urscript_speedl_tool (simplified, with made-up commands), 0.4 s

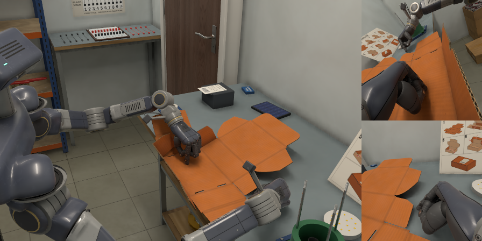R 248 697 861, -21 66 72, 90 -15 40, 0, tips 21 44 80, 17 48 124, 6 43 74, -10 40 66, -22 39 60. L 23 713 1036, 11 97 -20, -66 22 71, 0, tips 21 -43 80, 18 -44 123, 7 -43 74, -10 -40 66, -22 -38 60. Base. Camera 727, 0 47 88, 100 0 0

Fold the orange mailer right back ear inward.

right: speedl(in_tool([-0.012, 0.024, 0.024, -0.06, 0.04, 0.01]), a=5)
right: rq_move(255)
right: set_thumb([0.000, 0.000, 0.000])
right: set_index([0.000, 0.000, 0.000])
right: set_middle([0.000, 0.000, 0.000])
right: set_ring([0.000, 0.000, 0.000])
right: set_little([0.000, 0.000, 0.000])
left: speedl(in_tool([-0.001, -0.001, 0.000, 0.00, 0.01, 0.02]), a=5)
left: rq_move(255)
left: set_thumb([0.000, 0.000, 0.000])
left: set_index([0.000, 0.000, 0.000])
left: set_middle([0.000, 0.000, 0.000])
left: set_ring([0.000, 0.000, 0.000])
left: set_little([0.000, 0.000, 0.000])
set_base([0.000, 0.000, 0.000])
